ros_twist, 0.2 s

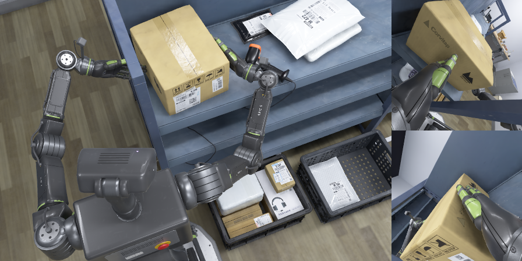R 470 -397 1071, 17 99 2, 98 -17 8, 35, tips 55 104 74, 26 148 91, 5 160 94, -17 150 91, -40 124 84. L 483 -122 1080, -85 -48 -22, -53 75 40, 26, tips 56 -104 74, 22 -139 103, -2 -151 105, -17 -142 101, -39 -121 88. Camera -346 -106 2211, 45 -12 -89, -35 -94 -5

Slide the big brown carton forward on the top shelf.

right_twist: {linear: {x: -0.064, y: -0.023, z: 0.003}, angular: {x: 0.01, y: 0.01, z: 0.04}}
right_gripper: {position: 0.020}
right_thumb: {thumb_x: 0.000, thumb_y: 0.000, thumb_z: 0.000}
right_index: {index_x: 0.005, index_y: 0.000, index_z: -0.002}
right_middle: {middle_x: -0.002, middle_y: -0.007, middle_z: 0.009}
right_ring: {ring_x: -0.001, ring_y: -0.005, ring_z: 0.002}
right_little: {little_x: 0.000, little_y: 0.000, little_z: 0.000}
left_twist: {linear: {x: -0.077, y: -0.043, z: 0.000}, angular: {x: -0.04, y: 0.02, z: -0.08}}
left_gripper: {position: 0.030}
left_thumb: {thumb_x: 0.000, thumb_y: 0.000, thumb_z: 0.000}
left_index: {index_x: 0.000, index_y: -0.007, index_z: -0.012}
left_middle: {middle_x: -0.004, middle_y: -0.007, middle_z: -0.004}
left_ring: {ring_x: 0.000, ring_y: 0.000, ring_z: 0.000}
left_little: {little_x: 0.000, little_y: 0.000, little_z: 0.000}
